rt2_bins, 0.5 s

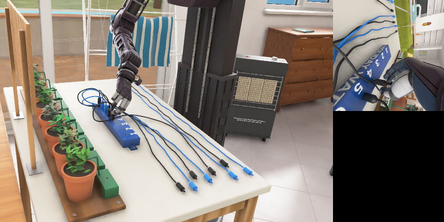R 408 16 68, 58 -17 -80, 28 96 -1, 19, tips 12 23 104, 20 54 105, 5 55 106, -9 35 53, -18 34 47. Base. Camera 1025 857 536, -66 -63 -40, -72 69 9

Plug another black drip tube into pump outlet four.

0 129 128 130 145 187 152 196 128 128 128 128 128 128 128 128 128 128 128 128 128 128 129 128 128 128
